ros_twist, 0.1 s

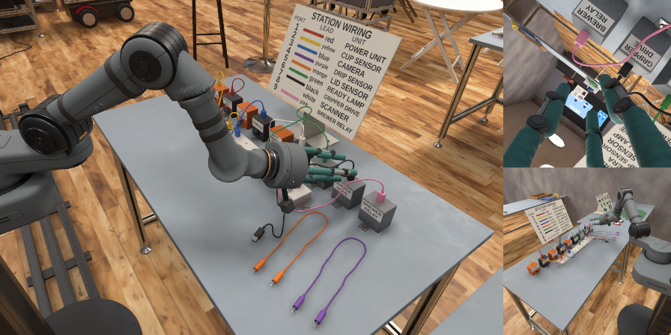R 729 -375 171, 92 -21 -34, -30 21 -93, 45. Base. Camera 180 -791 694, 45 65 -62, 82 -57 0

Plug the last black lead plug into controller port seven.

twist: {linear: {x: -0.034, y: -0.030, z: 0.005}, angular: {x: 1.33, y: 0.12, z: -0.92}}
gripper: {position: 0.045}
cmd_vel: {linear: {x: 0.000, y: 0.000}, angular: {z: 0.00}}
